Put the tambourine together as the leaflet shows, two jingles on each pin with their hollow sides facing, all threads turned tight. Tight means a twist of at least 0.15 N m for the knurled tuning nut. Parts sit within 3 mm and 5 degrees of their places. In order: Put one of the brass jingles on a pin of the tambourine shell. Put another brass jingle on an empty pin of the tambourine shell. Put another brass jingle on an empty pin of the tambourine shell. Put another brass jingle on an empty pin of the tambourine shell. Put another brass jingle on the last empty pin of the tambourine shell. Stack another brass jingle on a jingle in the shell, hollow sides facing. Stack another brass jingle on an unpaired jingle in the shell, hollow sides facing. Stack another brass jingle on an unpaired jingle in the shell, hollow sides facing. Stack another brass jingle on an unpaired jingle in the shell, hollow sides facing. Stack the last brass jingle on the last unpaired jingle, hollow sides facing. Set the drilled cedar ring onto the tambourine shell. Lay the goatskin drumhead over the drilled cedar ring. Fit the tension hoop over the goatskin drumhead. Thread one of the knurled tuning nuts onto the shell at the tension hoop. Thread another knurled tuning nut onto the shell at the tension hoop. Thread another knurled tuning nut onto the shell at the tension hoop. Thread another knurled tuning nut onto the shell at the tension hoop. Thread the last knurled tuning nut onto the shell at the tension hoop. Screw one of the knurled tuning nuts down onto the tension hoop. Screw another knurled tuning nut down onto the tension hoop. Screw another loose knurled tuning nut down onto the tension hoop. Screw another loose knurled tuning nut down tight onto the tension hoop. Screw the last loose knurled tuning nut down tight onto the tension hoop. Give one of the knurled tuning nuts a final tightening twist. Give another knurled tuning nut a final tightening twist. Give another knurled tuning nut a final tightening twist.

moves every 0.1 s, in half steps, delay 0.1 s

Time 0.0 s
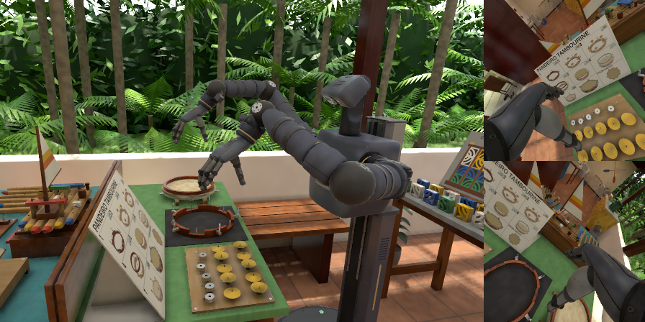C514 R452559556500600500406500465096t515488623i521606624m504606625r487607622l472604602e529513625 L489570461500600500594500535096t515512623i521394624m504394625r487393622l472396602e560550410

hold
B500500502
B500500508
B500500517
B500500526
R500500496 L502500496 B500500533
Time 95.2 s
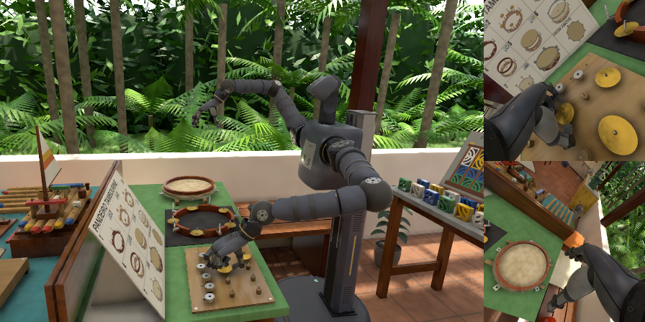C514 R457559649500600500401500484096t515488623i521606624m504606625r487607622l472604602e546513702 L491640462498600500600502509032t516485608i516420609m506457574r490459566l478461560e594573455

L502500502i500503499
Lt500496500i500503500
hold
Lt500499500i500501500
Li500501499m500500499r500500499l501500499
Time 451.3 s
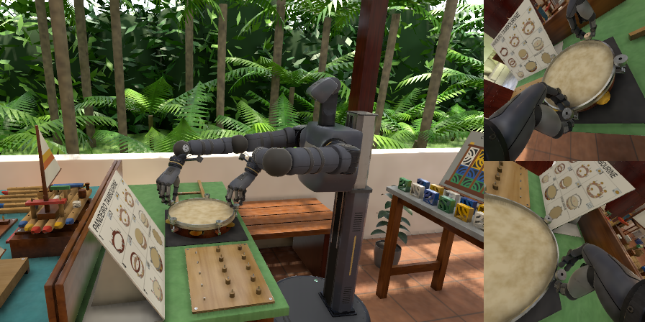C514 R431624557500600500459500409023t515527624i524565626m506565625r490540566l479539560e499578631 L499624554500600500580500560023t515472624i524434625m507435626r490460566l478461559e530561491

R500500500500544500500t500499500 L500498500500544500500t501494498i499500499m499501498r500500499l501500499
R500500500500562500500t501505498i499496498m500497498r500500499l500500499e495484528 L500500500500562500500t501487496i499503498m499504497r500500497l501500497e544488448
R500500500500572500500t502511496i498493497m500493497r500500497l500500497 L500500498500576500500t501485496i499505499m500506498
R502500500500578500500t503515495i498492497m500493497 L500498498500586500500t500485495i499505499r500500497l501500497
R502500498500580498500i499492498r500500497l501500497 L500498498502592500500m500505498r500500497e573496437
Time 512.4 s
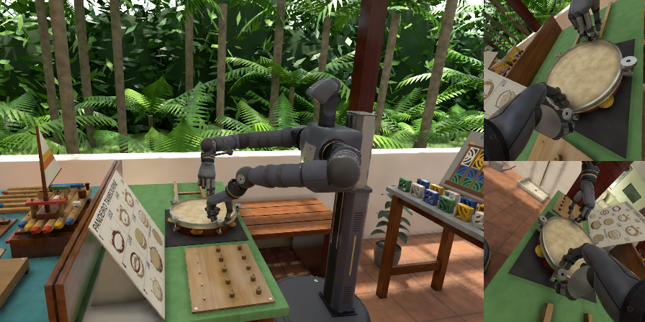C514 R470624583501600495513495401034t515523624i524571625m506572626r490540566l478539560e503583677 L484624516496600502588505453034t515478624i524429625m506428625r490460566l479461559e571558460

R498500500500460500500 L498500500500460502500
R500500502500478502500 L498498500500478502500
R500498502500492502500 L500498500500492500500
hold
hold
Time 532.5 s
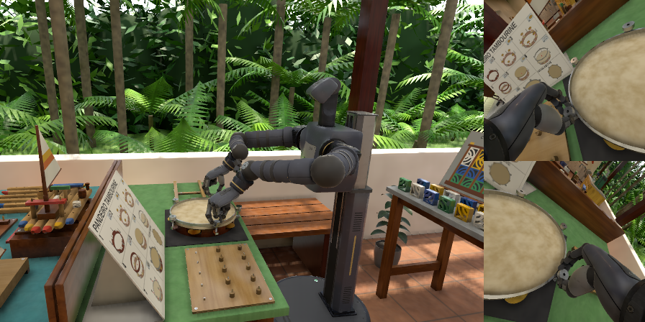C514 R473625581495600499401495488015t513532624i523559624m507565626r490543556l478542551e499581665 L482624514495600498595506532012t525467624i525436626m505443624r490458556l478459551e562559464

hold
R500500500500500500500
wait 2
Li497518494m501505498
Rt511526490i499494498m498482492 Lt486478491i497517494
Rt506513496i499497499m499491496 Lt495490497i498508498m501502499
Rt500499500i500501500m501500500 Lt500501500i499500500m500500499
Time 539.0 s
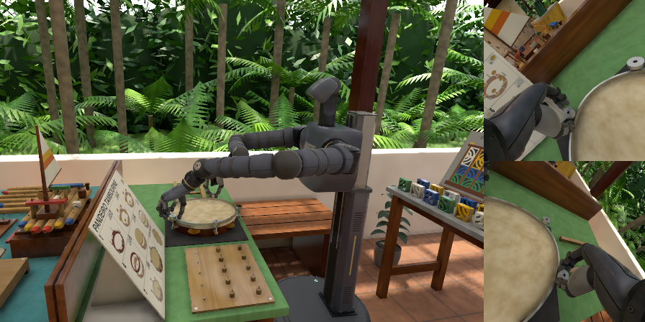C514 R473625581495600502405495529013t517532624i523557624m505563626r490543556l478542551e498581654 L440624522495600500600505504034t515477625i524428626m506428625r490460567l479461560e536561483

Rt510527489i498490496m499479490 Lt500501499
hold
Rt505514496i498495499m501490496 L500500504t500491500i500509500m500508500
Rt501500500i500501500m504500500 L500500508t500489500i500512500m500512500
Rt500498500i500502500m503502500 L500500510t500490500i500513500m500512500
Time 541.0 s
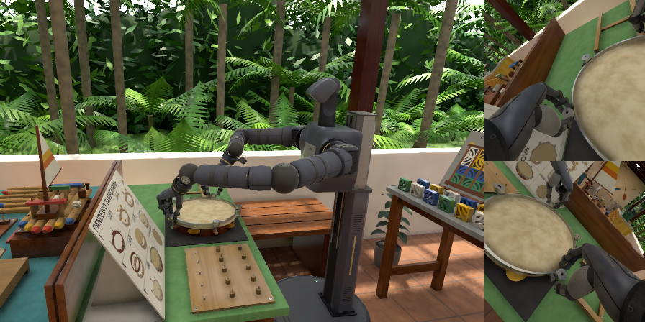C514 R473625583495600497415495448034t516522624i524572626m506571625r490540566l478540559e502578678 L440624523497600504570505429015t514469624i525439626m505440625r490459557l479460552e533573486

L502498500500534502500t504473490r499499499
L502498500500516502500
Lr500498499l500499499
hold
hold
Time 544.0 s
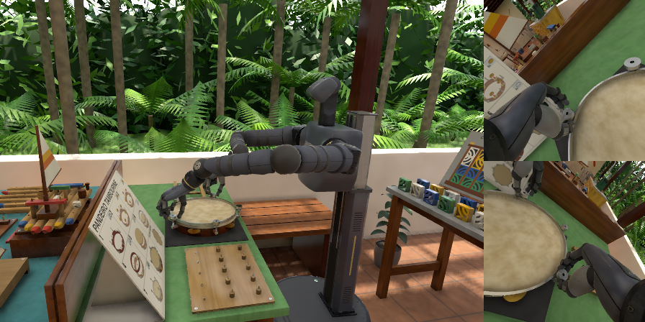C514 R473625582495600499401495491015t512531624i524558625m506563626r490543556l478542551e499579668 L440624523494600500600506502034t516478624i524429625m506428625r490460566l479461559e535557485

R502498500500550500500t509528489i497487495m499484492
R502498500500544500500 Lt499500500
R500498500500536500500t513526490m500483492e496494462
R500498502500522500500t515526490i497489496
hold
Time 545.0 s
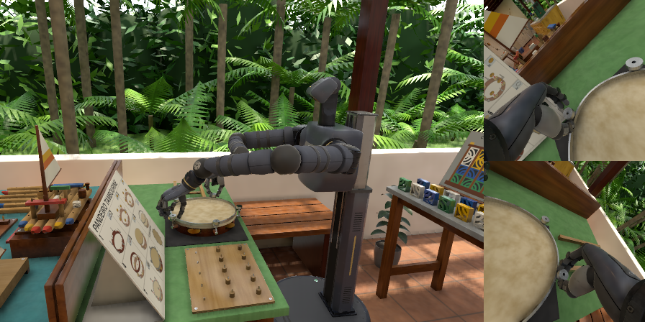C514 R474625582495600501405495532014t512531624i525557625m506563625r490543556l478542551e497579654 L440624523495600500600505502034t515477624i524429625m506428625r490460566l479461559e535557485

Rt497500500i500499500m501500500 L502500504t500489500i500512500m500512500
Rt497499500i500501500m501502500 L502500504t500489500i500512500m500512500
Rt498498500i500502500m500503500 Lt500501500i500501500m500505500
Rt499497499i500503499m500504499 Lt501494498i499504498m500503498
Rt501492500i501511500m500508500r500499502l500499502 Lt502482494i498509497m500507496r500500497l500500498
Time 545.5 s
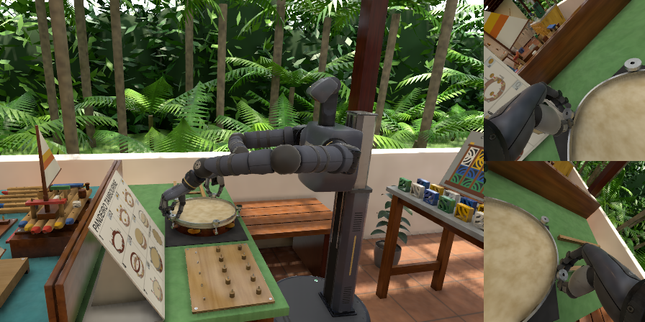C514 R473625582495600501405495532020t510528624i525560625m507566626r490543556l478542551e497579654 L440624524494600500600506502019t514472625i524438626m506439626r490460566l479461559e535557485

R502500500500492500500t503494500i499512500m500506500r500499504l501498503 Lt503474490i498513495m499510494l501500497
R502500500500480500500i499508500m500502500r500497505l501498505 Lt503475491m499511495r500500497
R500500502500460500500t503499500r500499506l500499504 L500498502500510500500t503475491i497514495m499512495r500500497l501499498
R500500504500442500500e507486560 L500498500500524500500t503475491i497514495m500512495r500500497l501499498
R500500504500432500500r500501503l500500502 L500498500500540500500t503474490r500500497l500500498
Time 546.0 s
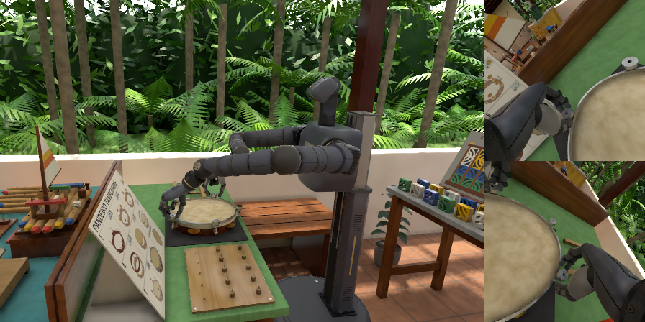C514 R473625582495600500401495511035t514522624i524571625m507572625r490540563l478540556e498579659 L440624524495600500600505497015t515469624i524439625m505440625r490460562l479460556e535558485

R502500504500430500500r500500502 L500500500500554500500t502473490i498515495r500500497l500500498
R502500504500440500500l500500502 L500500500500562500500t501473489m500512494l500500498
R502498502500456500500r500499501 L502500500500564500500t501472489i497516494r500499498l500499498
R500498502498474500500l501500501 L502500500500562500500
Rr500500501 L502500500500560500500
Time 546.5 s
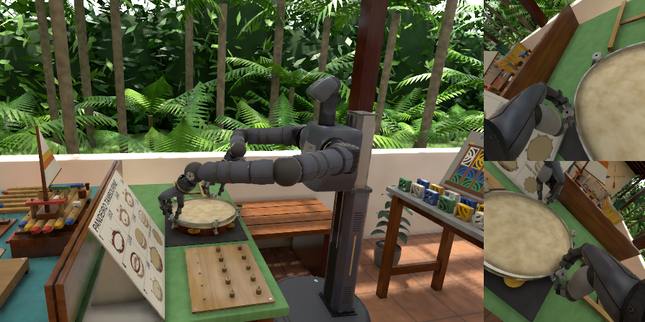C514 R474625583495600498409495459035t514522624i524571625m507571625r490540565l478540559e501577675 L440624523496600503585505448015t518469624i524438626m506440625r490459558l479459552e536566482

L502500500500554502500t498473489r499499499l500499499
R502500500 L504500500500548502500
L504498500500534500500
Lt496474490r500499499
hold
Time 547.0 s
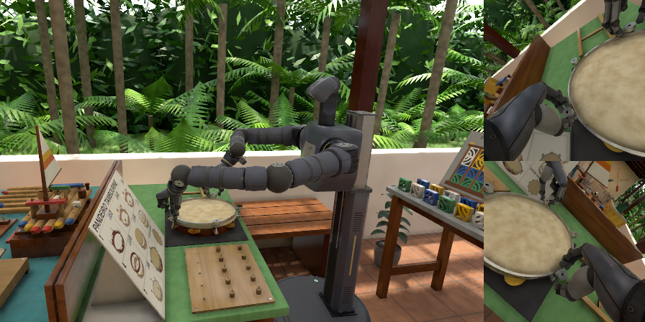C514 R474625583495600497410495457035t514522624i524571625m507571625r490540566l479540559e502577676 L440624523497600505558506419014t519468624i524438626m505440625r490458557l478458551e531574489

hold
hold
L502498500500500500500t494474490m500511495
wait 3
Lt494474490
Rt501507500i500494500m500492500 Lt496485495i498510497m501506497
Rt501511500i500489500m500488500 Lt500499500i500501500m500501500
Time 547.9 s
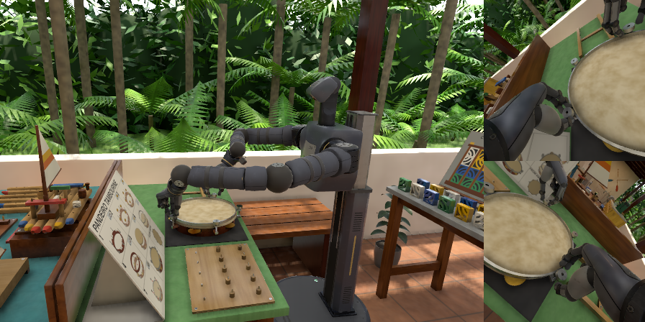C514 R474625583495600497410495457034t515522624i524571625m507571625r490540566l479540559e502577676 L440624523497600505558506419015t518468624i524438626m505440625r490458556l478458551e531574489

R502500500t500511500i500489500m500488500 Lt500501500i500499500m500499500
Rm500494500 Lt500502500i500498500m500498500
Rt500503499i499499499m499497498 Lt499503499i500497499m500497499
Rt502514495i498494497m499492495r500500498l500500498 Lt498507500i500493500m500492500r500501502l500501501
Rt503525490i497489496m499487493r500500497 Lt498507500i500493499m501490500r500501504l501502503
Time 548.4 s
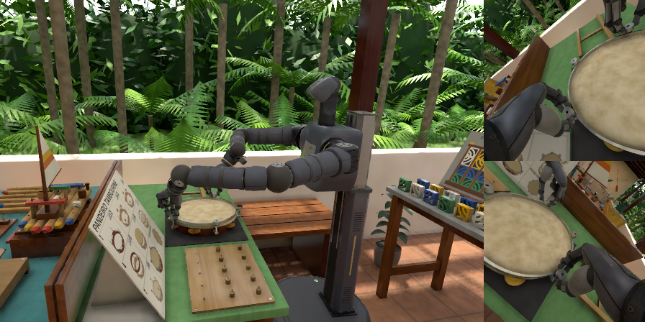C514 R474625583495600497410495457018t515529625i524563625m506562626r490540566l479540559e502577676 L440624523497600505558506419022t518472624i524434626m505436625r490458556l478458551e531574489

Rt503528489i498487495m499485493l500500497 Lt498504500m501493500l500501503
Ri498486495r500500497 Lt498502500i500499500r500501506l501501505
Rr500500497l501500498 L500500500m501500500
Rl501501498 Lt499500500r500501505l501501504
Rr500500497l500501498 Lr500500502l500500502
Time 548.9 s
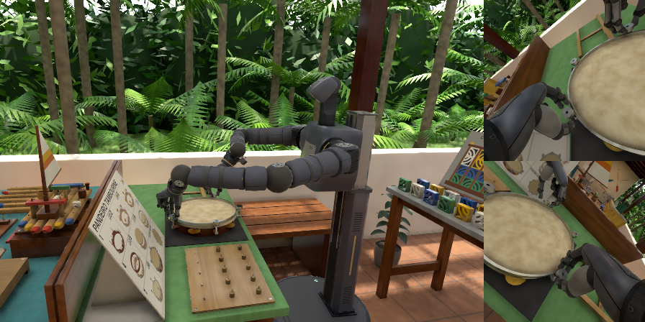C514 R474625583495600497410495457015t514531624i524562625m505561625r491540561l479540555e502577676 L440624523497600505558506419035t516478624i524428626m506428625r490460564l479461557e531574489

L500500500500494500500r500500502l500500502
Rr499500497l500500498 L502500502498482500500
L502500502498464500500
Rr500501498l500501498 L500498502500444500500e526466465
R500500502500504500500 L500498500500434500500
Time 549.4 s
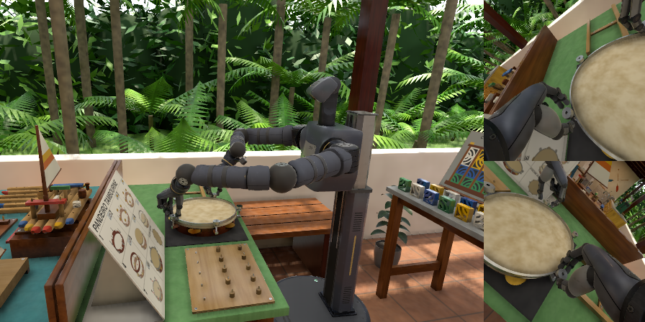C514 R474625583495600497410495457015t514531624i524561625m505561625r490540558l479541552e502577676 L440625524497600503573505432034t515478624i524428626m507428625r490460566l479461560e533572486

R500498502500512500500 L502498502500434500500
R500498500500518500500t505527489r499502499 L500498504500438500500e504444500
R500500500500528500500 L500498504502446500500
R500500500500542500500 L502500504502456500500
R500498498502550500500 L500502500500472500500
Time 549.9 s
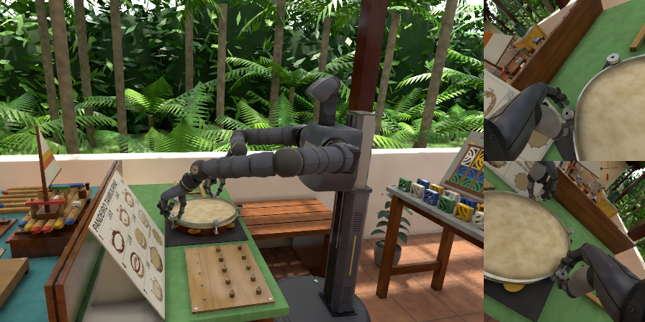C514 R474625583495600498404495474015t512531624i524561625m505561625r490542556l478542551e501577673 L440624524495600501598505481034t515478624i524428626m507428625r490460566l479461560e536559483

R500500498502550500500 L498500500500488500500
R500500498500548500500e490502449
R502498500500548500500t511527490i497488496m500484493
R502500500500544500500t514527489i497489496m500483492e494498454
R502500500500538500500e494484460
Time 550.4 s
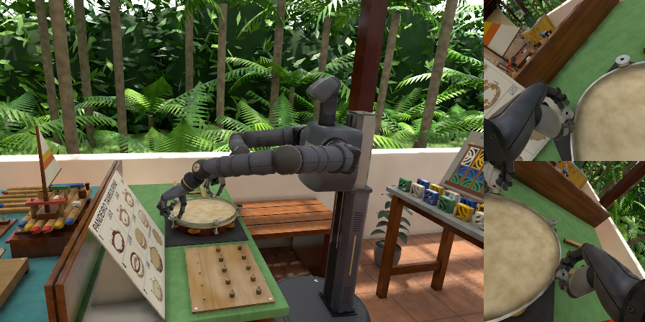C514 R474625582495600500402495519015t509532623i524559624m506563626r490543556l478542551e498579660 L440624524495600501599505489034t515478624i524428626m507428625r490460566l479461560e536557484

R502500502502526500500
Ri498491497m499480491
R500500504500504498500
hold
R500500502500500500500
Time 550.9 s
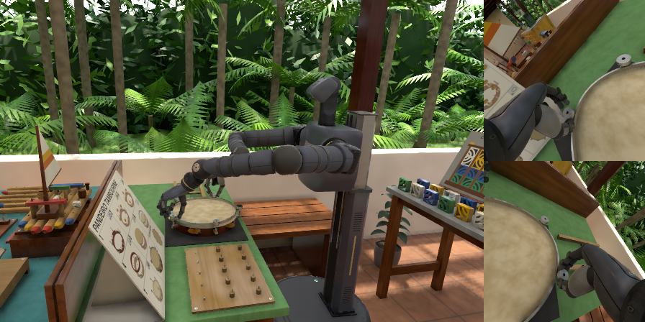C514 R474625582495600502406495533014t513532623i523558624m508564626r490543556l478542551e497577654 L440624524495600501599505489034t515477624i524428626m507428625r490460566l479461560e536557484

Lt500501500
Lt500501501
hold
Rt511527489i498492497m497479490
R500500500
Lt499502500
R500500502
hold
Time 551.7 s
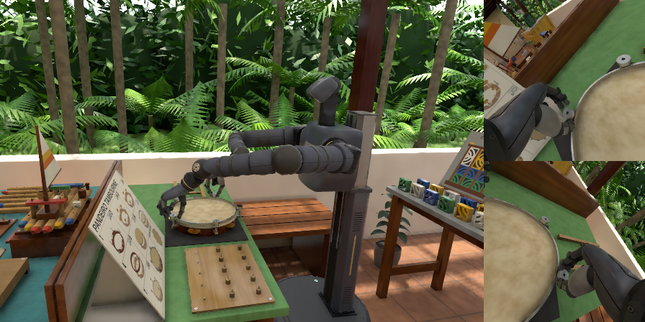C514 R474625582495600502406494533014t513532624i523558624m504564626r490543556l478542551e497577654 L440624524495600501599505489034t515477625i524428626m507428625r490460566l479461560e536557484

Rt507518494i499495498m501487494 Lt500493500i500507500m500506500
Rt501504499i500499499m501497499 L500500504t500487500i500514500m500512500
Rt500499500i500501500m500501500 Lt500486499i499513499m500512500
Rt500498500i499502500m499502500 Lt501497499i499508499m500505500
R500500500500496500500t500497500i499503500m499503500 Lt502490497i499505498m499503498r500500499l500500499
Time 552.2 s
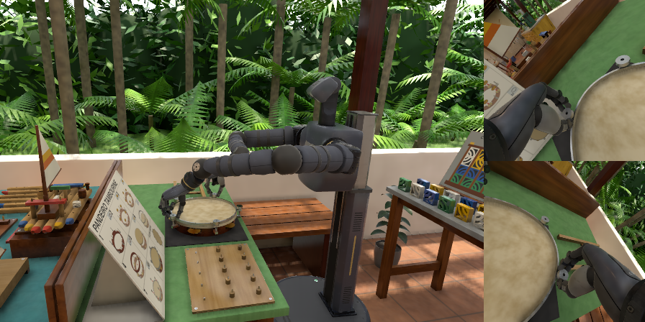C514 R474625582495600502406495533017t513530624i524559624m505565626r490543556l478542551e497577654 L440624524495600501599505489018t514471625i524438626m507437626r490460566l479461560e535557484

R502500502500486500500t501496500i500506500m500505500r500500501l500500501 Lt503479493i498509497m499507496r500500497l500500497
R502500504500470500500t501493500i500510500m501506499r500500503 Lt504469488i497513495m499511494
R500500506500450500500t502495500i501509501m502504499r500499503l501497503 Lt504468487i497515494m500512494r500500497l501499497
R500500504500434500500i500505501r500498506l500499503 L498500500500504500500m500513494r500500497
R500500504500428500500m501500500l500499502e514486577 L498498500500516500500t503470488r500500497l501499498
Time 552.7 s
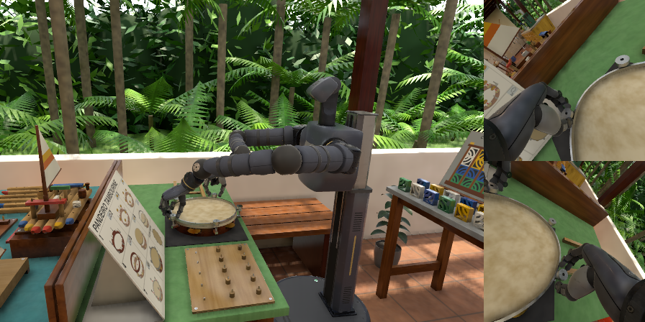C514 R474625583495600501400495505034t514523624i524571625m505572625r490542559l478540554e498576665 L440624524495600501599505489016t515469624i524440626m506438625r490460563l479460556e535558484

R500500504500432500500t500500501r500500504l500500502 L500500500500530500500r500500497l500500498
R500498502498448500500r500500502 L500500500500544500500m499512495r500500497l500500498
R500498500498466498500r500500502l501500502 L500500498500552500500
R500500500r500500502 L500500498500554500500t499471488m499511495r500499498l500499498
R500500500500496500500l500500502 L500500498500556502500
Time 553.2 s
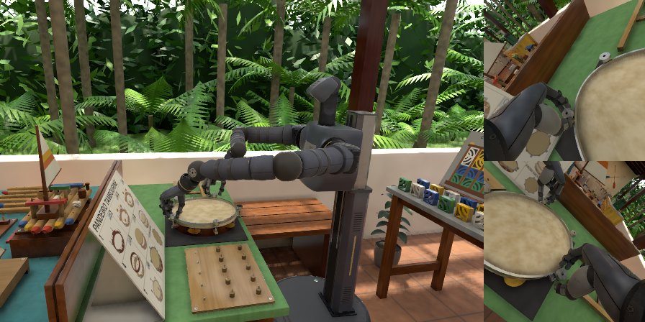C514 R474625583495600498409495459034t515522625i523571625m506571625r490540564l478540557e501575676 L440624524496600502591505460015t518469624i523439626m506439625r490460559l479460553e536563483

Rr500500501l500500502 L500500498500556502500
L500500498500552500500t497472489m500510496r499499499l500499499
L502500500500546500500
Rl501499501 L504500502500536500500i498519493m500508496r500499499
L504500502498520500500
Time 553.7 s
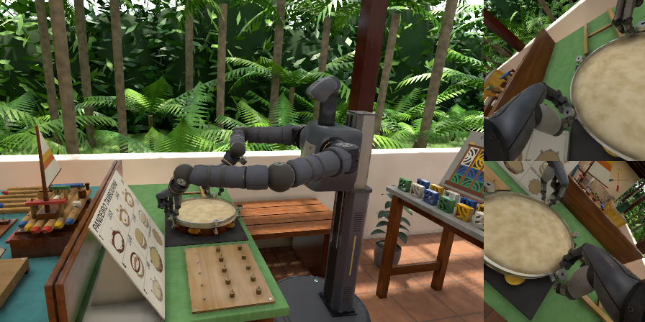C514 R474625583496600498410495457034t515522625i523571625m506571625r490540566l478540559e502575676 L439624524497600505563506423014t516468624i523436626m506441624r490459557l478458551e532572488

L504500502498508500500t497474490m500506497r500499499
hold
Lt496475490
Rt500507500i500494500m500494500 Lt497484494i497512496m500504498
R502500502t500513500i500488500m500488500 Lt499496499i499503499m500501499
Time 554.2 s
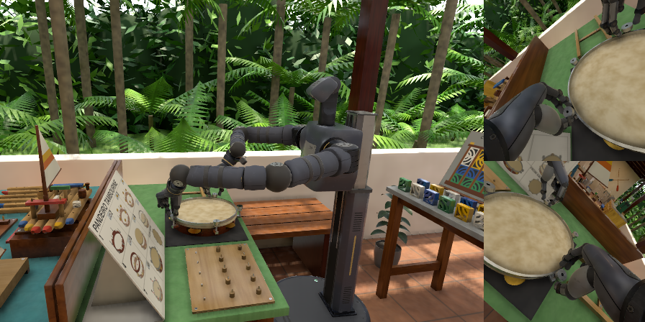C514 R474625583496600498410495457033t515523625i523571625m506571625r490540566l479539560e502575676 L440624524497600505556506417014t517467624i526437626m505441624r490458556l478458551e530573490

Rt500513500i500488500m500488500 Lt500501500i500499500m500499500
R502500502t501504498i500499499m500499499 Lt500503500i500498500m500498500
Rt502513495i499497498m500498497r500500498l500501498 L502500502500496500500t500504500i500497500m500497500
Rt503523491i498491496m500493495r500500497l500500497 L502500502500482500500t500505500i499494500m500495500r500501501l500500501e513488481
Rt503526489i498488495m500490495r500500497l501500497 L502498500500466500500t499507500i499493499m501490500r500501504l500502503
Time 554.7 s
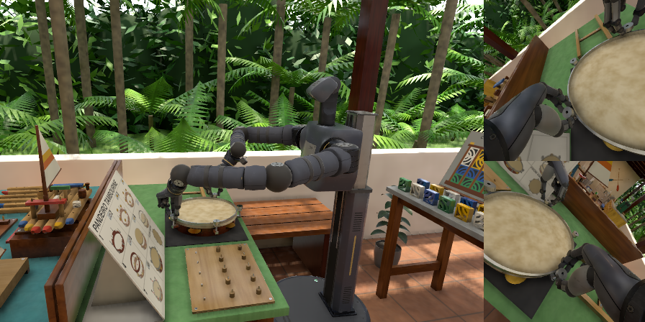C514 R475625583496600498410495457018t515531624i524564625m506563624r490540565l479539559e502575677 L440624524497600505558505419021t517472624i526433626m505438624r490458556l478458551e530573490

Ri498487495r500500497l501500497 L502498500500448500500t498505500i498496499m501491501l501503504
R500498500500502500500t503527489i498485495m499488495r500500497e500500502 L500500502498434502500m501495501r500501507l500501504e525448469
R500496498500510500500r500500497l500500498e496496494 L500498502500432502500i499501500r500501505l500500503
R500498498500518500500r500500497l500500498e493496482 L502498502502438500500r500501505l500500503
R498498498500526500500l500501498 L502500502502444500500r500500502e497442512
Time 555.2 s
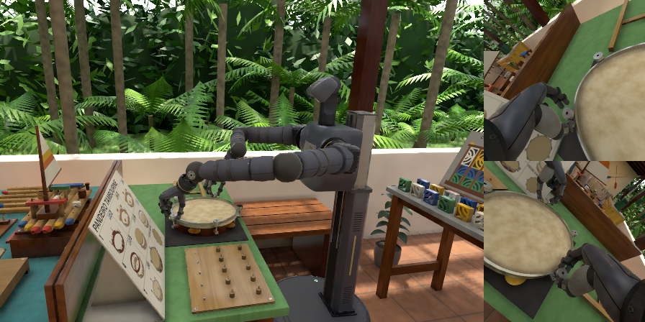C514 R475625583496600498408495462015t514533624i524563625m506562624r490540560l479539554e501575676 L440624524495600502591505460034t515477624i524428625m506428625r490460564l478460557e536563483

R498498500500536500500r500501497l500501498 L502500504500452500500
R500498500500546500500 L500500506500466500500t503501501l501500501
R502498498500550500500t508527490l500501499 L500500504500482498500t503501501
R500498496500550500500 Lt501501500
R500498498502548500500t512526489m500486494r500501499l500501499 Ll500501501
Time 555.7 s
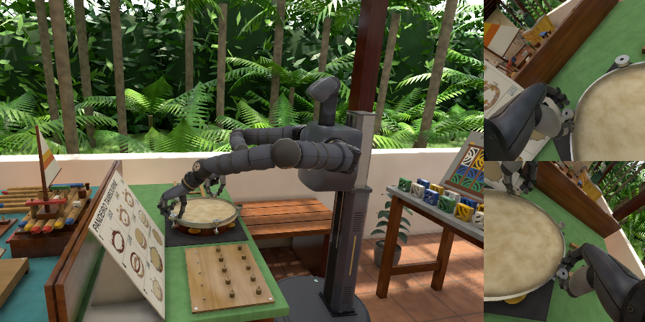C514 R474625583495600499400495499014t508533623i524561624m506563625r490541557l478541552e499576666 L440624525495600501599505490034t515477625i524429625m506428625r490460566l479460559e535553486

R502498498502544500500t515527489i498489496
R502498498500540500500e494494458
R502498500500532500500t519527489m498485493r499501499
hold
Rt520527489i496489496r500501499
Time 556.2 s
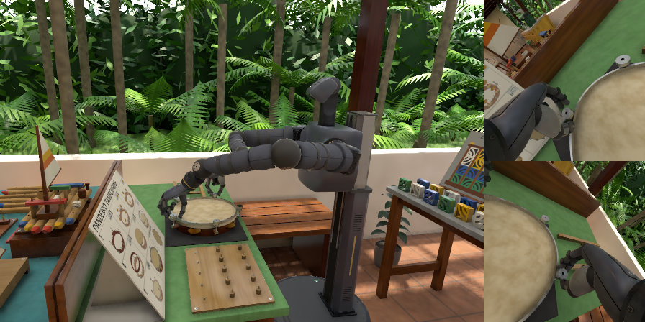C514 R475625583495600502406495533012t507534623i525561624m506561624r490542556l478542551e497577655 L440624525495600501599505490035t515478624i524429625m506428625r490460566l479461560e535553486

R498498498i496487495m500488495
hold
Rt520528488m500489495
hold
Rt521528488 L500500498
hold
Rt512528488 L500500498
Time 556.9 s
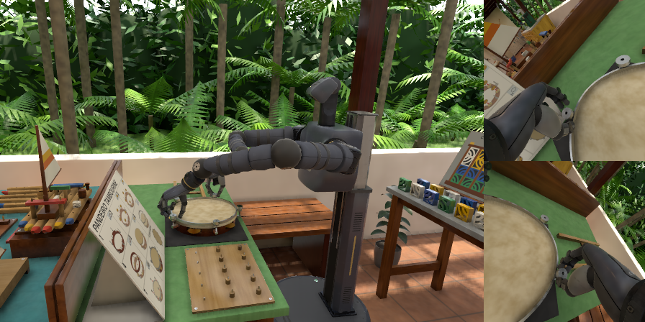C514 R475625583496600502406495533014t519533624i525561625m505562624r490543556l478542551e497577654 L440624524495600501599505490035t515478624i524429625m506428625r490460566l479461560e535553486

R498498500
Rt507527488
Rt506523491i497488495m500490495 Lt500498500i500503500m500502500
Rt503510497i498495498m500496498 L498500500t500489500i500511500m500511500
Rt501500500i500501500m500501500 Lt500489500i500512500m500512500
Rt501498500i500502500m500502500 L498500500t500489500i500506500m500511500
Rt501497500i500503500m500503500e500492498 Lt500501500m500501500
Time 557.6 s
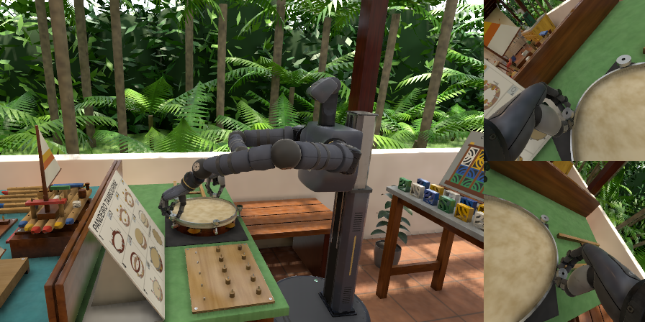C514 R475625583496600502406495533017t518531624i524562625m505563625r490543556l478542551e497577654 L440624524495600501599505490019t515471625i524437626m506437626r490460566l479461560e535553486

R498484500t501497500i500504500m500504500e498474500 L500502500t501491497i498506498m500503498l500500499
R498466504t499490499i500510500m500509500r500499504l500499503e498466506 Lt502480492i498511496m499508495r500500497l501500497
R493456516500494500500t497490500i500507501m501507501e499466522 Lt503471488i497515494m499513493
R487452529500484500500t497494500i499505501r500498507l501497504 Lt503472489i497515494r500500497l501499497e502502498
R485464531500468498500l501499504 Lt503471489i497515495r500500497l501499497
